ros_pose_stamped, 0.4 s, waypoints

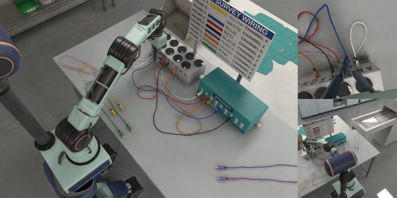R 625 218 54, 0 0 -100, 0 100 0, 10. Base. Camera -9 -526 1134, 33 43 -84, 78 -63 -2
pose: {position: {x: 0.6252, y: 0.2180, z: 0.0544}, orientation: {x: 0.002, y: 1.000, z: 0.001, w: 0.001}}
gripper: {position: 0.0102}
base: {forward: 0.0000, left: 0.0000, turn_left: 0.000}

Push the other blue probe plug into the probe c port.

pose: {position: {x: 0.6374, y: 0.2172, z: 0.0536}, orientation: {x: 0.002, y: 1.000, z: 0.000, w: 0.002}}
gripper: {position: 0.0000}
base: {forward: -0.0001, left: 0.0000, turn_left: 0.000}
